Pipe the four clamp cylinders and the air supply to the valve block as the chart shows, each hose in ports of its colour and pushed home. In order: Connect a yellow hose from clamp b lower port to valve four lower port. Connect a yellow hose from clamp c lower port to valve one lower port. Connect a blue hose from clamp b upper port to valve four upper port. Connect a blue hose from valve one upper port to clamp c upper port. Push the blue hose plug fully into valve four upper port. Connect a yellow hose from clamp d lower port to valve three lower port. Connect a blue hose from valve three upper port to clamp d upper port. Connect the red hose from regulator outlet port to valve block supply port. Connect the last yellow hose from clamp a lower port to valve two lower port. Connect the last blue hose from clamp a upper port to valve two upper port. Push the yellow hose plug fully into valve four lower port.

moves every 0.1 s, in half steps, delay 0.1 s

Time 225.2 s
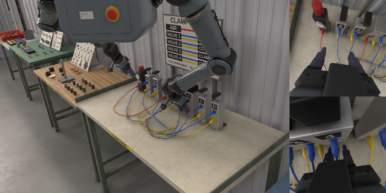C526 R541682567540587530559500420030e568586492 L466644629541586531560500420070e374546588

hold
hold
hold
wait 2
R508498504
R513496508
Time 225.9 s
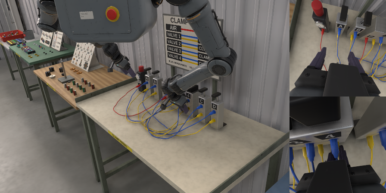C526 R541682567540587530559500420013e568586492 L466644629541586531560500420070e374546588

R522496514
R530494518502502499500
R530494518
R529496517
R518496512
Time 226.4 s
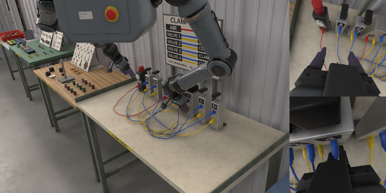C526 R542682567538588529560500420013e568586491 L465644628541586531560500420070e374546588

R508498504
R505498504
hold
hold
R507498503502500499517
hold
